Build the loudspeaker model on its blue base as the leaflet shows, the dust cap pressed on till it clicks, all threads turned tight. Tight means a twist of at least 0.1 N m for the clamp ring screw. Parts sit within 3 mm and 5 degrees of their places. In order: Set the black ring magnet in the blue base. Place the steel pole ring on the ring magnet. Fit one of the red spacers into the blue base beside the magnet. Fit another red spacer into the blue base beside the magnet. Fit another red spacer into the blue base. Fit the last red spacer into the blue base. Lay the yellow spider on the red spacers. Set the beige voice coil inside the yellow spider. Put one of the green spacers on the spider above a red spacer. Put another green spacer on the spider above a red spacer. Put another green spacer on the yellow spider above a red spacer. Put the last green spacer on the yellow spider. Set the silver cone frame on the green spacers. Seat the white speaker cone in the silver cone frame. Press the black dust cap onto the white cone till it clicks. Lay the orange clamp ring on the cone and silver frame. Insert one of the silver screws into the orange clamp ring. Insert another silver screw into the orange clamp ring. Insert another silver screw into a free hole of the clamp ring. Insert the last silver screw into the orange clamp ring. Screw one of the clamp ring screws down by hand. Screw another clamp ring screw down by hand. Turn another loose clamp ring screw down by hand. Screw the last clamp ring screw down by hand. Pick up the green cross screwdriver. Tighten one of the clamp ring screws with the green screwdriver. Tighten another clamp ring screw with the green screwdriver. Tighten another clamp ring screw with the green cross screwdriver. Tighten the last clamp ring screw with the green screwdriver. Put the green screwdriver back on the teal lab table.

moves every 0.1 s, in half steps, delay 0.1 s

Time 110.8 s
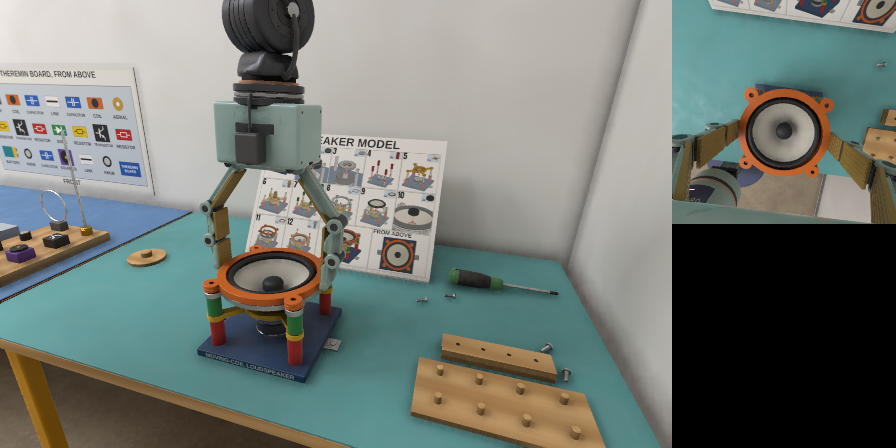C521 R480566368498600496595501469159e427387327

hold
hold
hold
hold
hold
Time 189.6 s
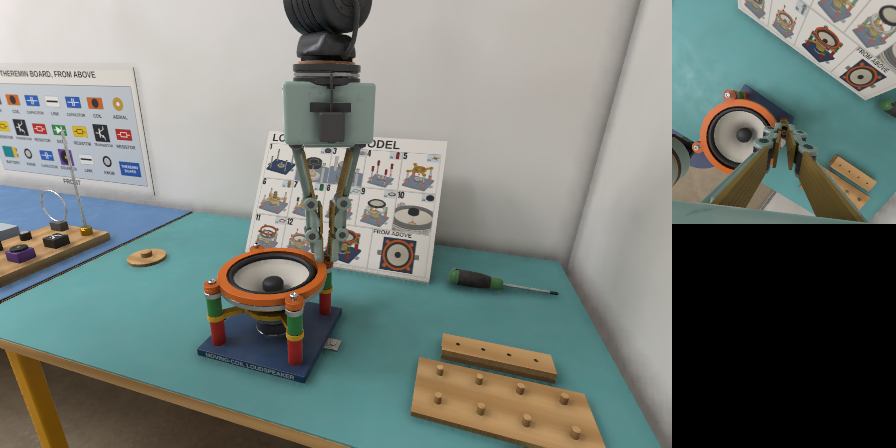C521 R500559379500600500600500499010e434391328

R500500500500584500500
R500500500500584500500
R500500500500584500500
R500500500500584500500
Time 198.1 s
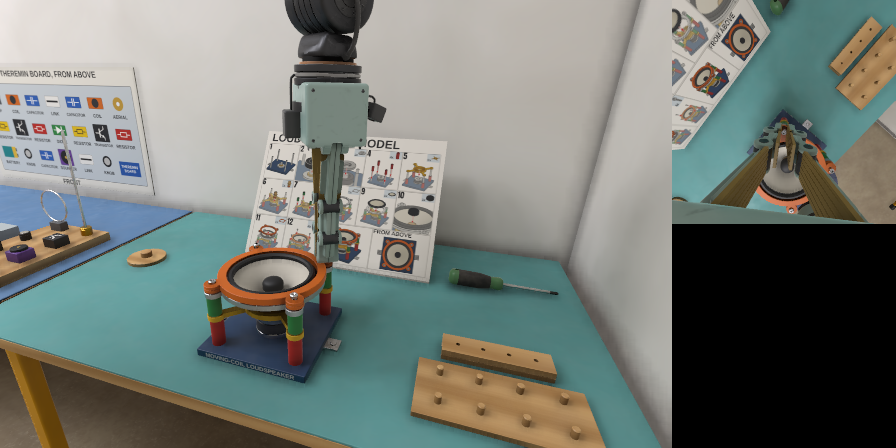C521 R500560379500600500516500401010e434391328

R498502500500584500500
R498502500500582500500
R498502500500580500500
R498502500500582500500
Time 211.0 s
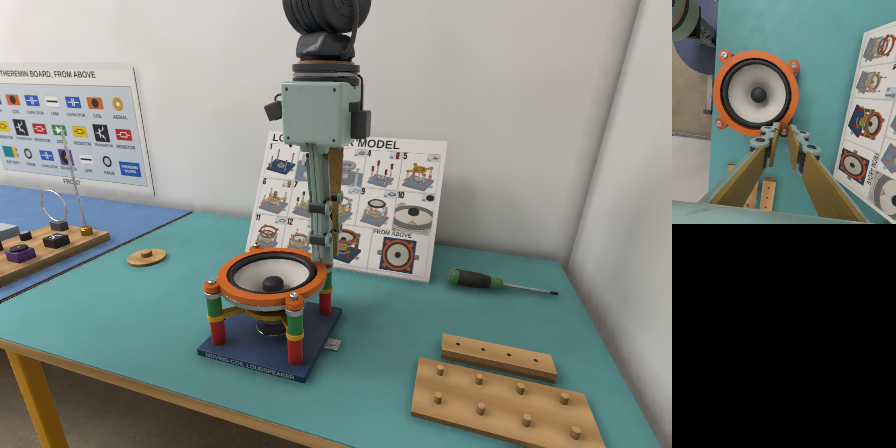C521 R500559379500600500523500597018e434391328

R500502500
hold
R500502500500524500500
R500502500500556500497
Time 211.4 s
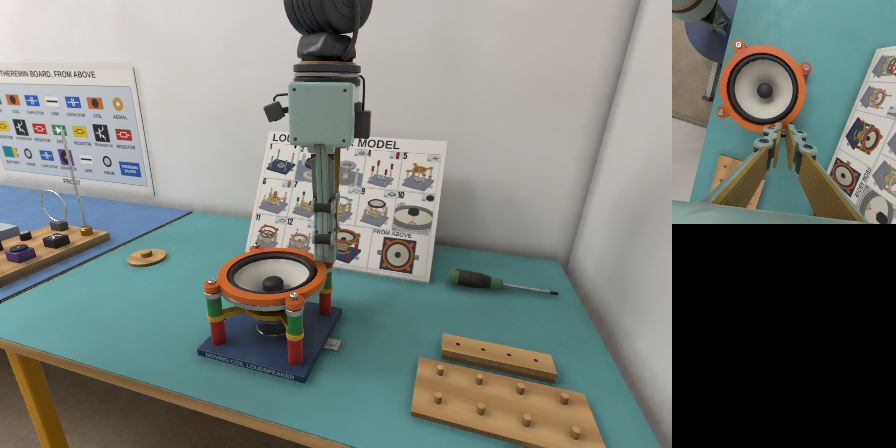C521 R500560379500600500513500599009e434391328

R500502500500578500500
R500502500500582500500
R500502500500582500500
R500502500500582500500
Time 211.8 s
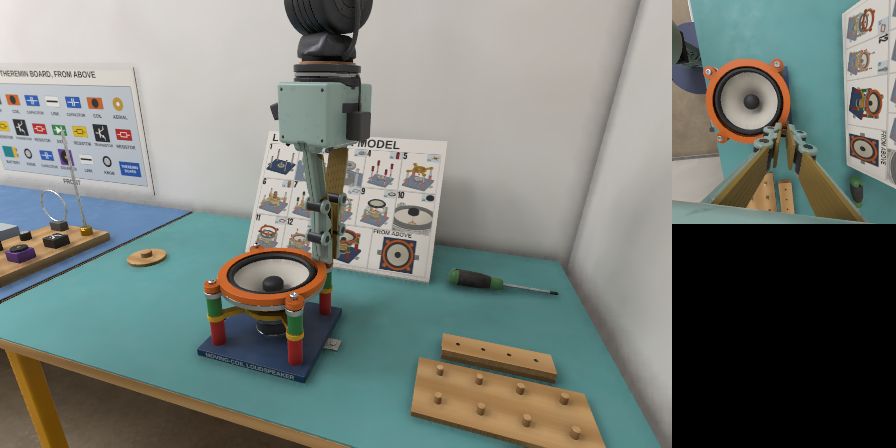C521 R500560379500600500564500577009e434391328

R500502500500582500500
R500502500500582500500
R500502500500582500500
R500502500500582500500
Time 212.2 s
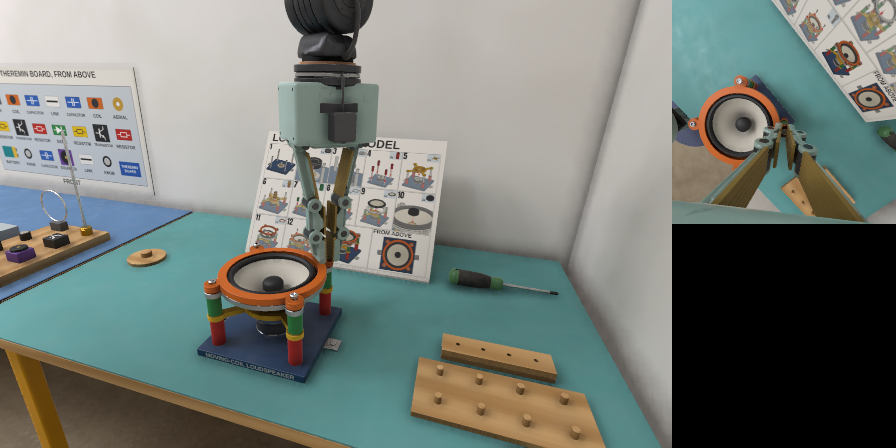C521 R500560378500600500594500533009e434391328

R500502500500584500500
R500502500500586500500
R500502500500586500500
R500502500500586500500
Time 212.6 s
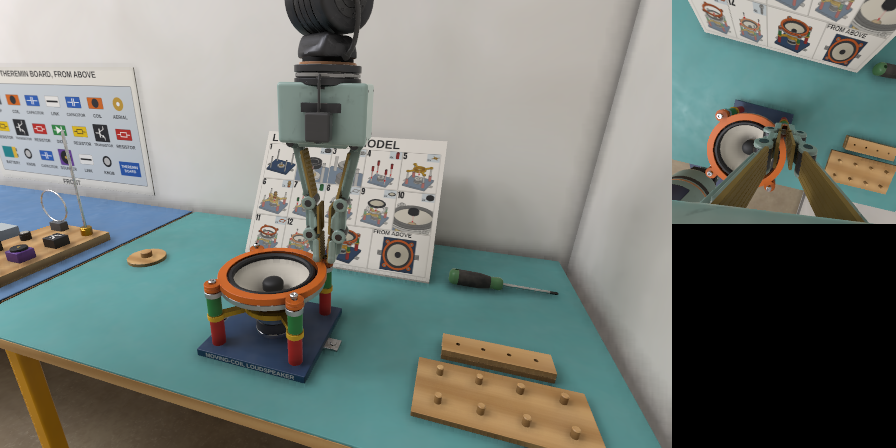C521 R500560378500600500594500465009e434391328

R500502500500584500500
R500502500500584500500
R500502500500586500500
R500502500500586500500
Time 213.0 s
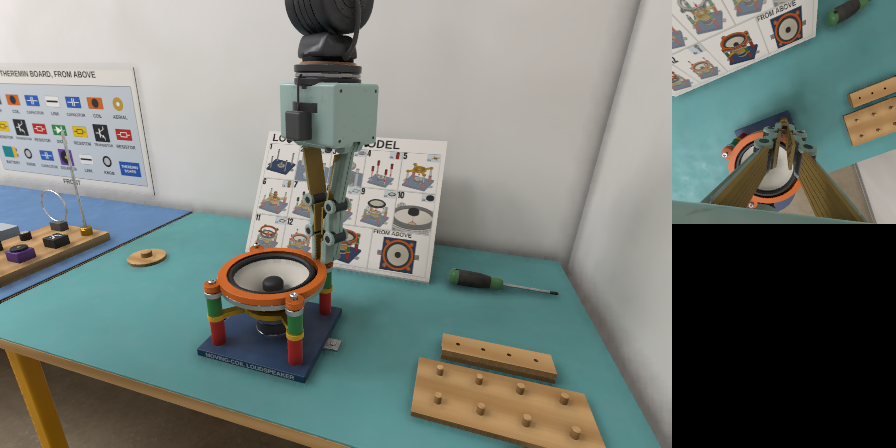C521 R500560378500600500562500421009e434391328

R500502500500586500500
R500502500500584500500
R500502500500584500500
R500502500500582500500
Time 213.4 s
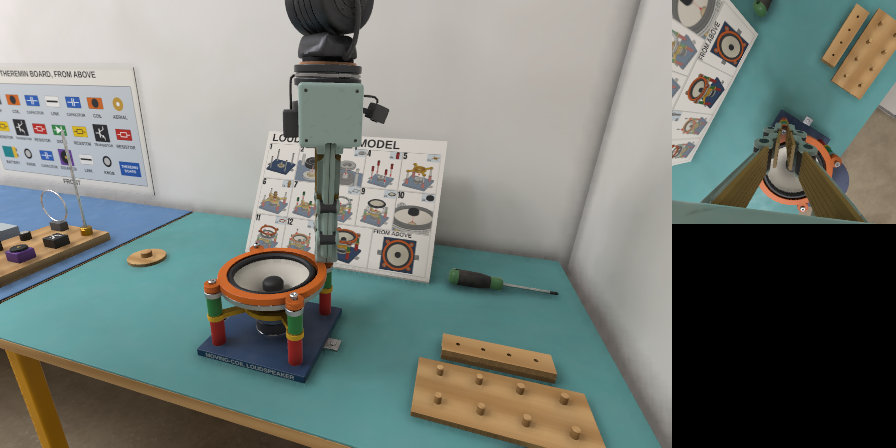C521 R500560379500600500503500400009e434391328

R500502500500582500500
R500502500500580500500
R500502500500580500500
R500502500500580500500
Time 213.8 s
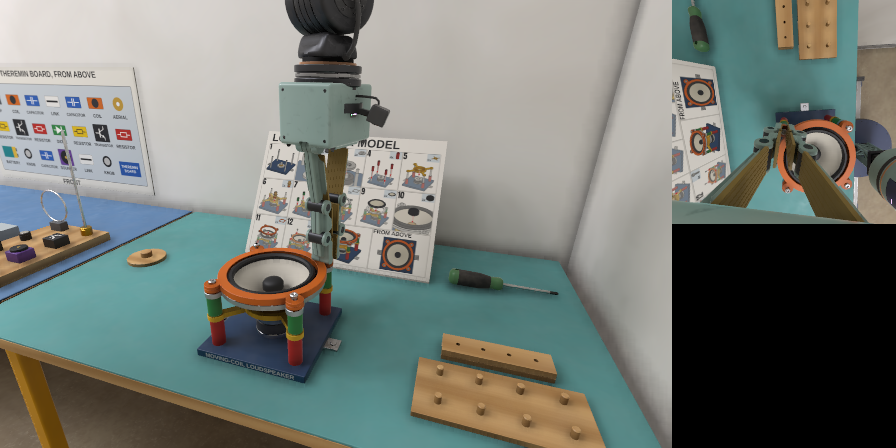C521 R500560379500600500445500417009e434391328

R500502500500580500500
R500502500500580500500
R500502500500580500500
R500502500500580500500
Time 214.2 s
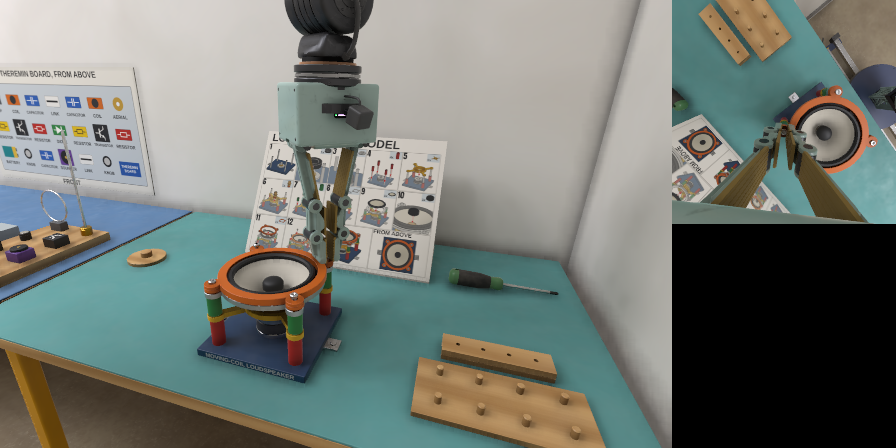C521 R500560379500600500405500469009e434391328

R500502500500578500500
R500502500500554500500
hold
hold
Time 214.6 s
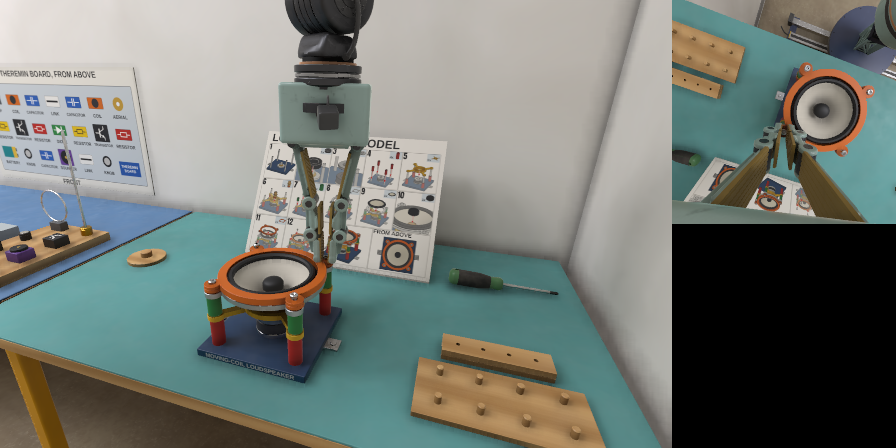C521 R500560379500600500401500514009e434391328

hold
R500502500500500500509
hold
hold
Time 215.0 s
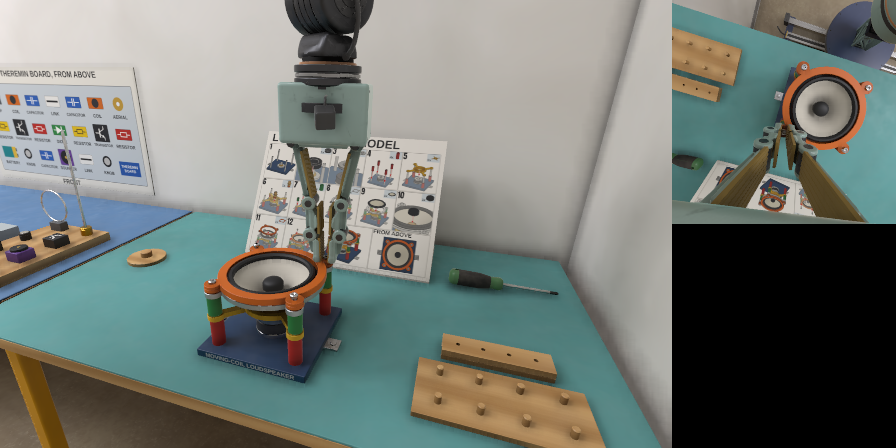C521 R500560379500600500401500516015e434391328

hold
R500502500500486500500
R500500500500454500500
R498498500500428500500
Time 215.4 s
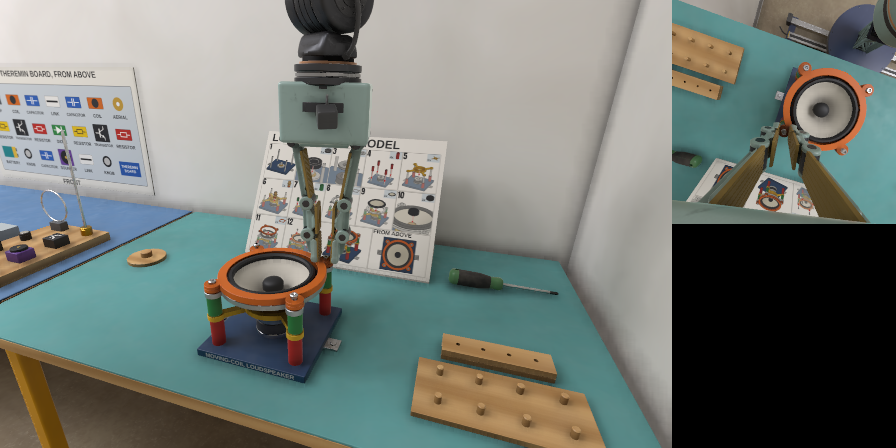C521 R500559379500600500400500509018e434391328

R498500500500420500500
R500500500500418500500
R502500500500420500500
R500500500500420500500
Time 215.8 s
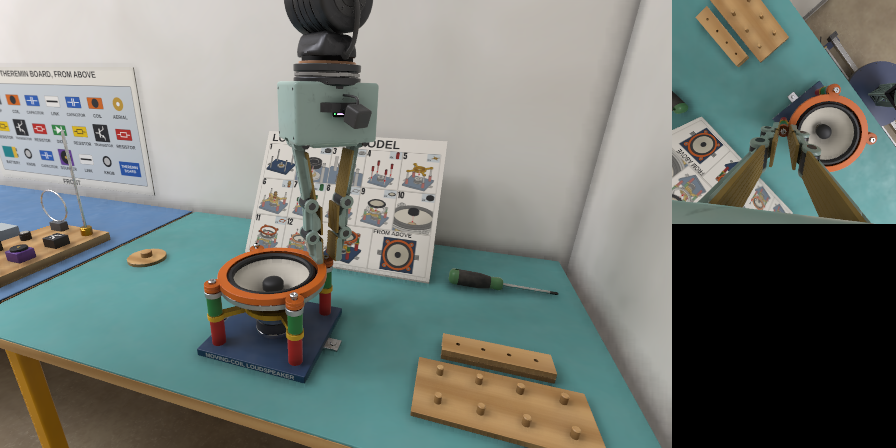C521 R500559378500600500413500451019e434391328

R500500500502418500500
R500500500500418500500
R500500498500418500500
R500500500500416500500
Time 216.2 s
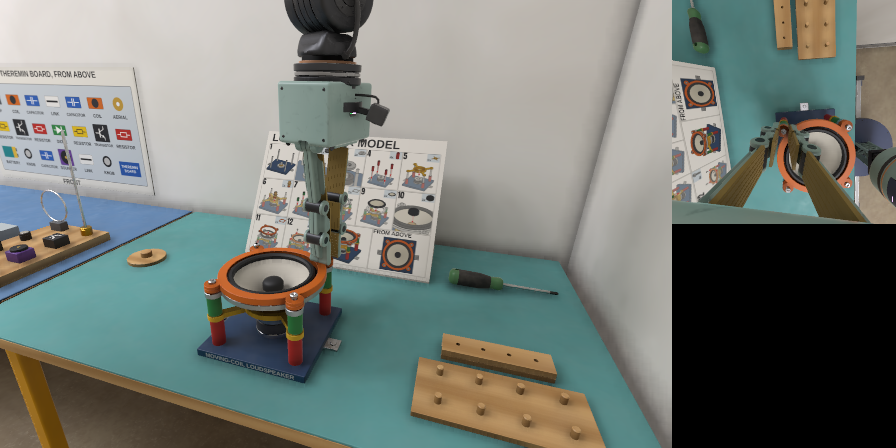C521 R500559379500600500464500407018e434391328

R500500500500416500500
R500500502500416500500
R500500500500416500500
R500500498500418500500
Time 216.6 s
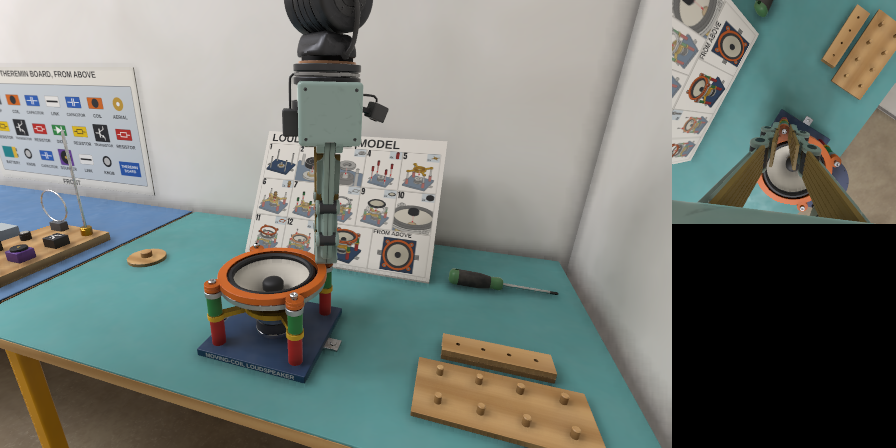C521 R500559378500600500527500404018e434391328

R500500500500418500500
R500500500500416500500
R500500500500416500500
R500500500500418500500
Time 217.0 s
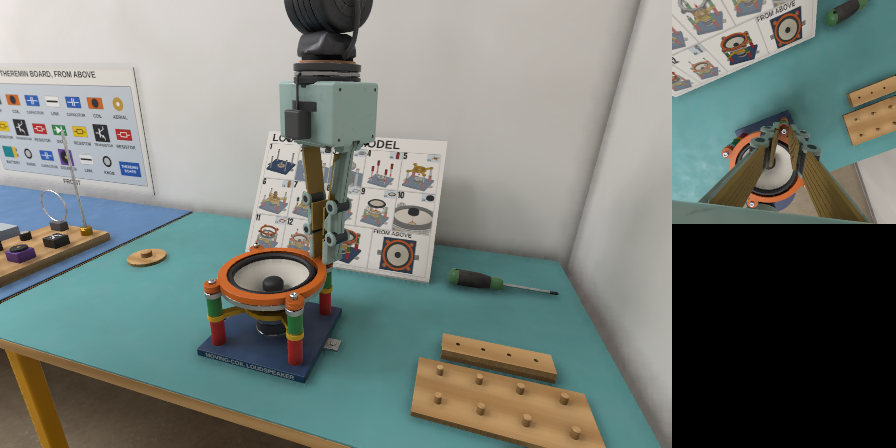C521 R500559378500600500573500431018e434391328

R500500500500418500500
R500500500500416500500
R500500500500416500500
R500500500500416500500
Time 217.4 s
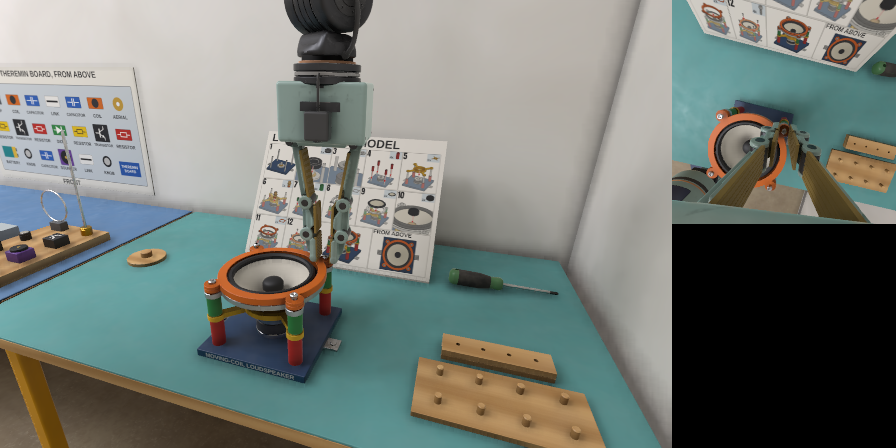C521 R500559378500600500600500495018e434391328

R500502500500418500500
R500504500500418500500
R500504500500416500500
R500504500500416500500
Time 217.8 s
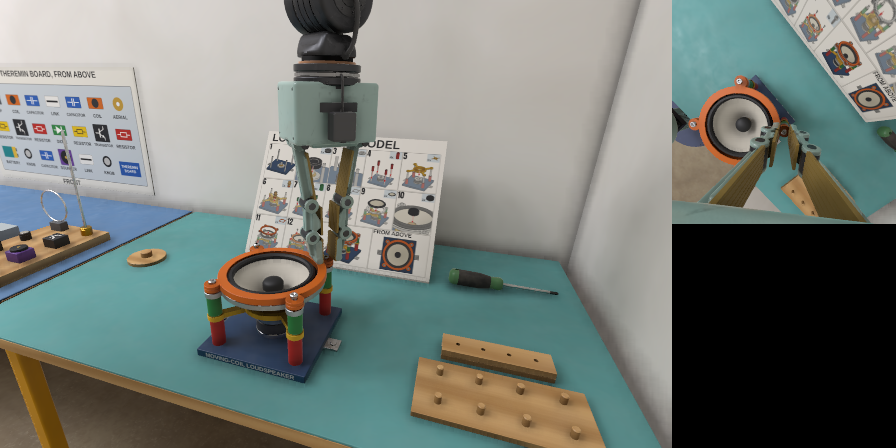C521 R500559379500600500588500548018e434391328

R500502500500418500500
R500502498500420500500
R500504498500420500500
R500504498500424500491
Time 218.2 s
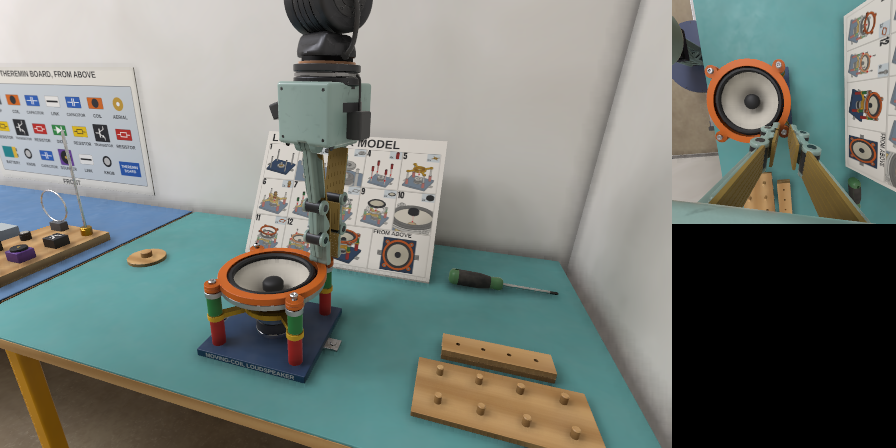C521 R500559378500600500544500590018e434391328

R500502500500448500491
R502502500500478500491
R500502500500496500495
hold
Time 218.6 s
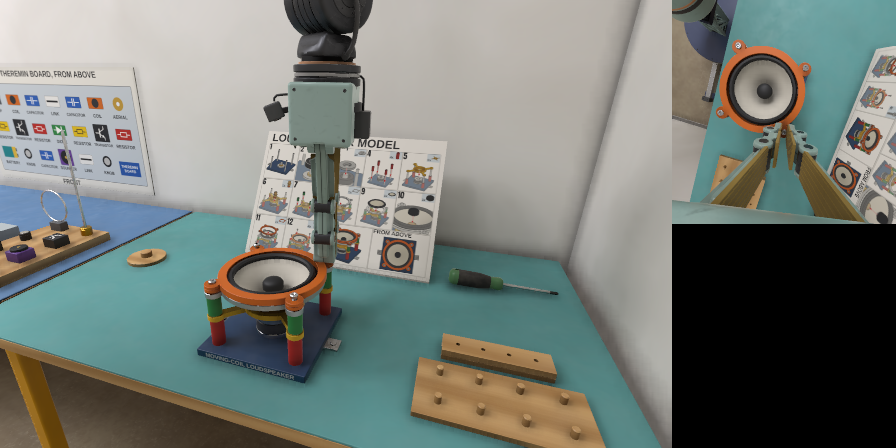C521 R500560379500600500513500599010e434391328

hold
hold
hold
R500502500500504500500
R500502500500528500500
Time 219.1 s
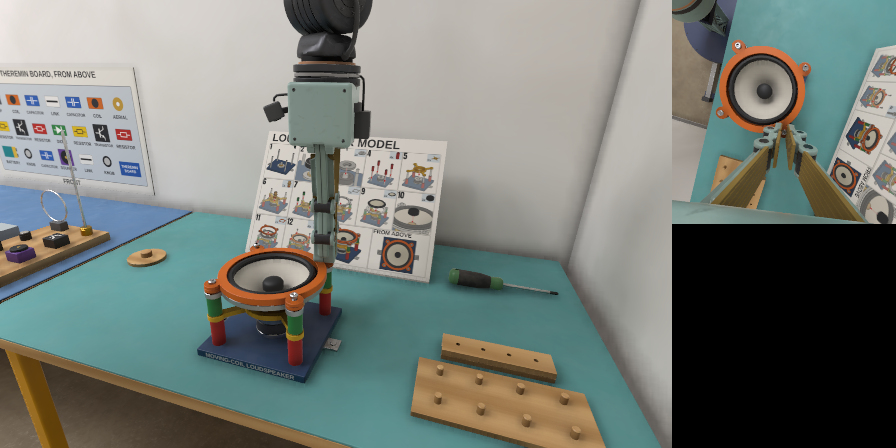C521 R500560379500600500515500599009e434391328

R500502500500558500500
R500502500500576500500
R500502498500582500500
R500502498500582500500
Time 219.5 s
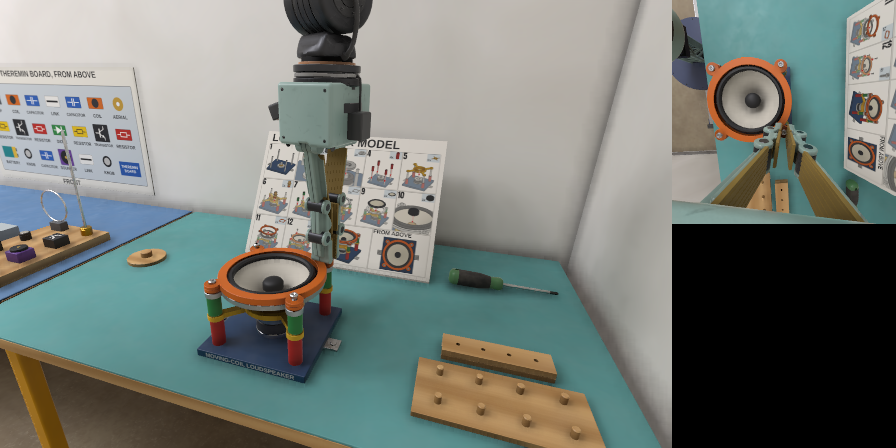C521 R500560379500600500560500580009e434391328

R500502498500582500500
R500502500500582500500
R500502500500582500500
R500502498500580500500
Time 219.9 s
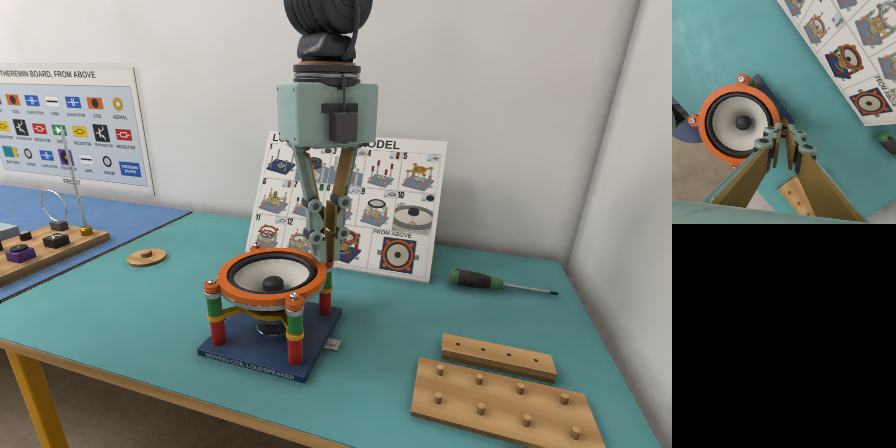C521 R500560379500600500593500538009e434391328

R500502498500582500500
R500502498500584500500
R500502498500586500500
R498502498500586500500
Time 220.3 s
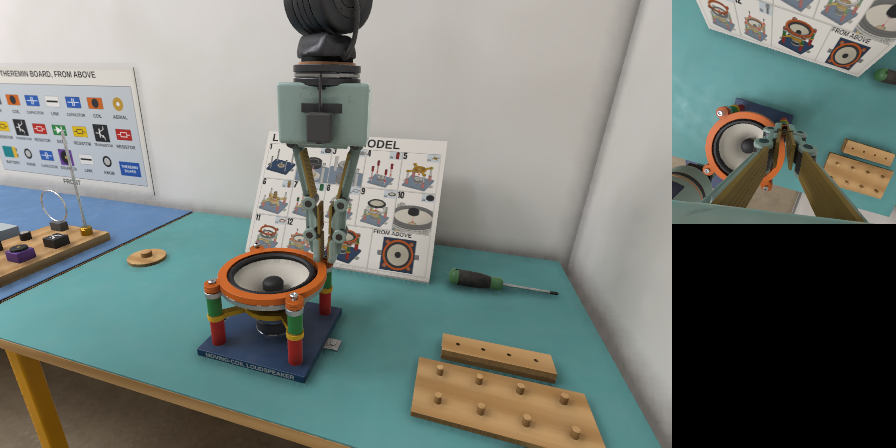C521 R500560379500600500597500478009e434391328

R498502500500584500500
R498502500500584502500
R498502498500584502500
R498502498500586500500
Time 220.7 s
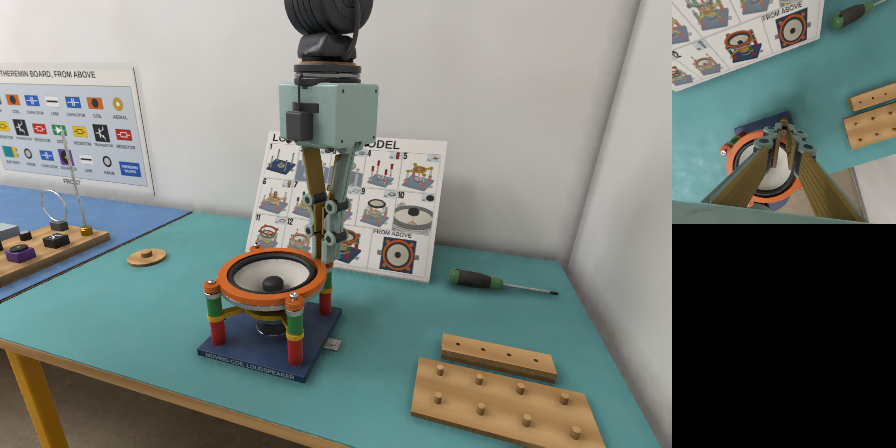C521 R500560379500600500565500424009e434391328

R498502500500586500500
R498502500500584502500
R500502500500584502500
R500502500500584500500
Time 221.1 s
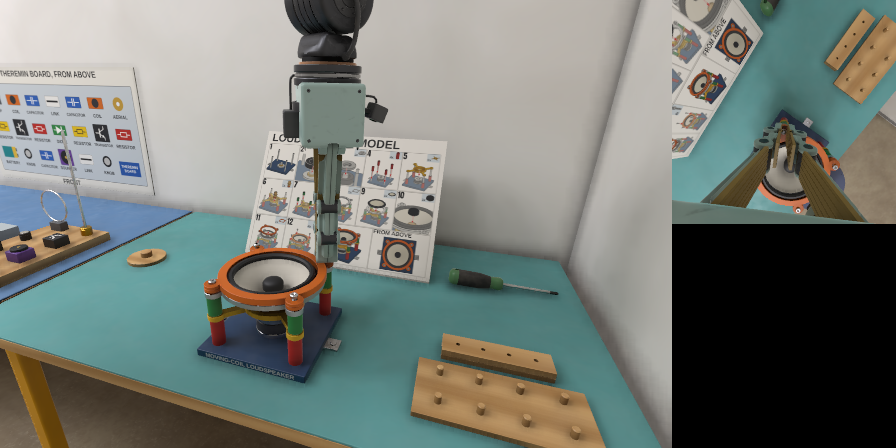C521 R500560378500600500508500400009e434391328

R498502500500582500500
R498502500500582500500
R500502500500580500500
R500502500500580502500
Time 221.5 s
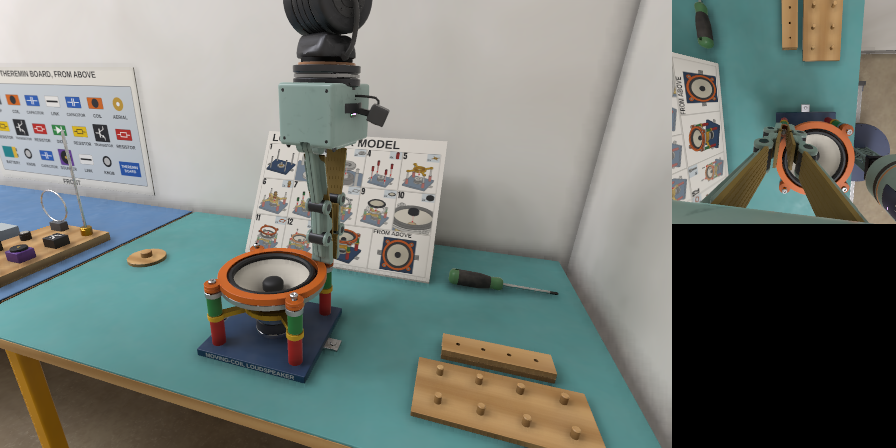C521 R500560378500600500449500414010e434391328

R500500500500580502500
R500500500500580500500
R500500500500580498500
R500500500500580500500
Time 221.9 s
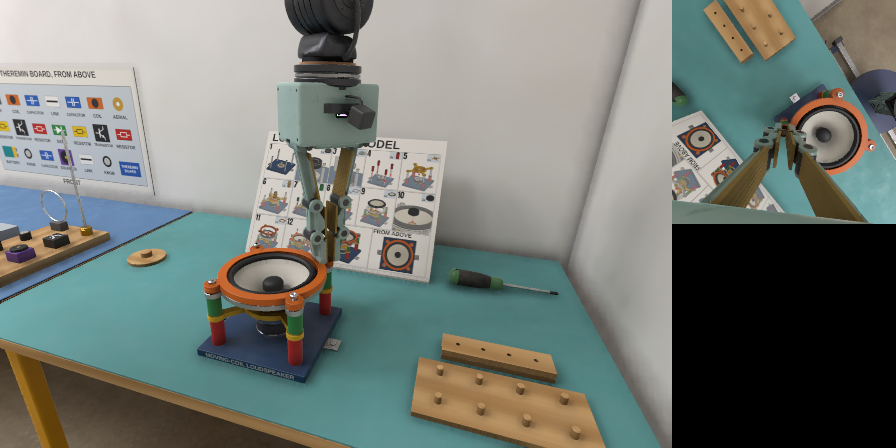C521 R500560378500600500406500465010e434391328

R500500500500580500500
R500500500500576500500
R500502500500550500500
R500502500500518500500
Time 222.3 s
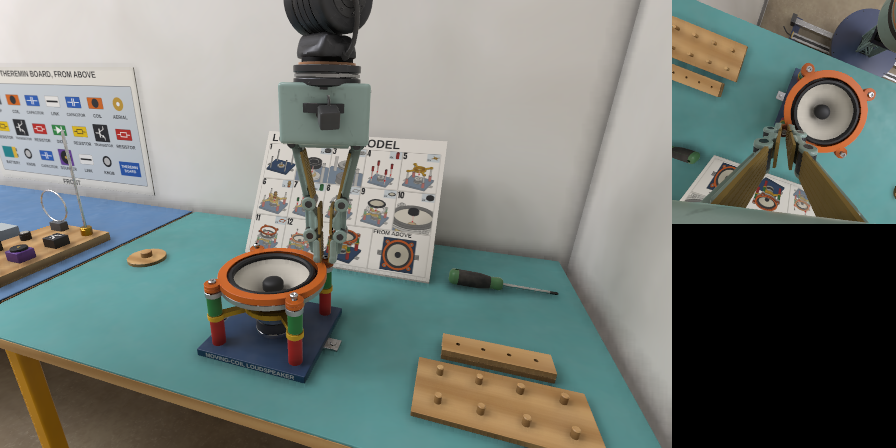C521 R500560378500600500401500513010e434391328

hold
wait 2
R500500500500500500512
hold
hold
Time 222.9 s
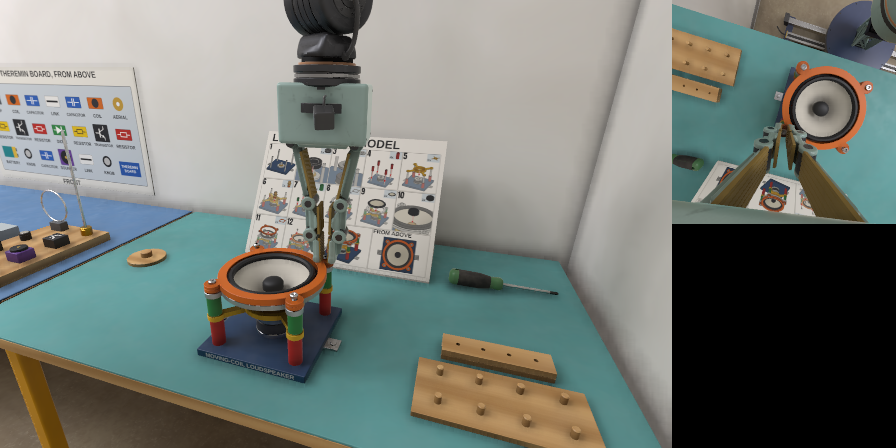C521 R500560378500600500401500517011e434391328

hold
R498500500500498500500
R498490500500494500500
R498476498500490500497
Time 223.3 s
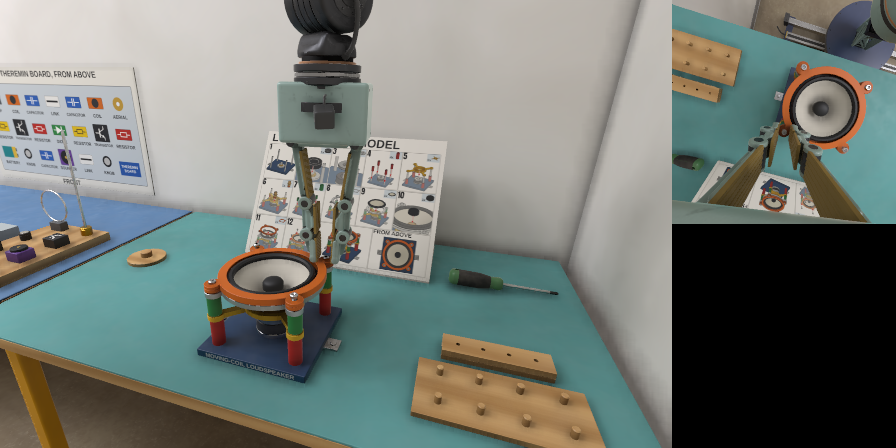C521 R500559378500600500401500516021e434391328

R499470494500474500500
R498476491500454500500
R496488489500436500500
R495498487500426500500
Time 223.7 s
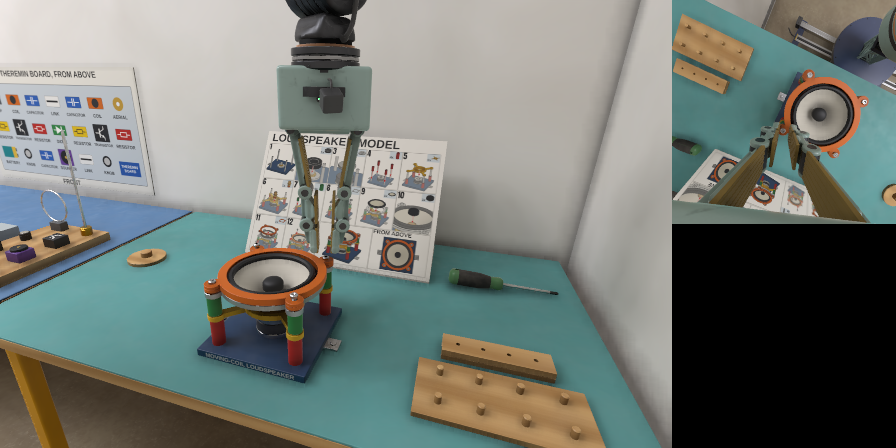C521 R500554377500600500400500496018e431388325

R495500485500424500500
R495500485500422502500
R495498485500422500500
R495500485500422500500
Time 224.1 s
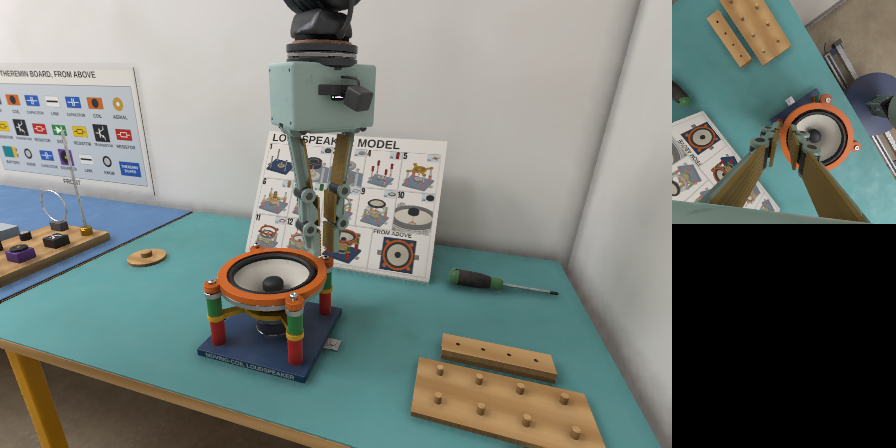C521 R498554374500600501422500437018e430387323

R493500484498422500500
R495502485498422500500
R495500485500422500500
R496500483500422502500
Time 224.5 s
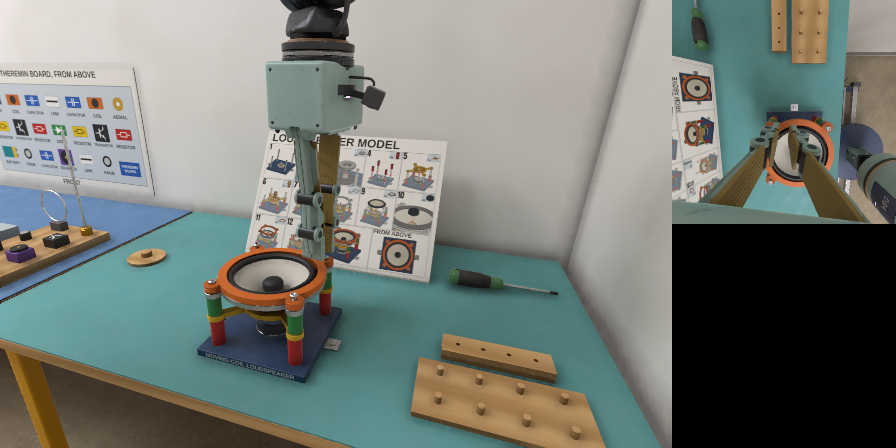C521 R497554371500600500463500407018e429386322

R495500485498422502500
R495500485498422500500
R493500484500424500500
R494500482500422500500
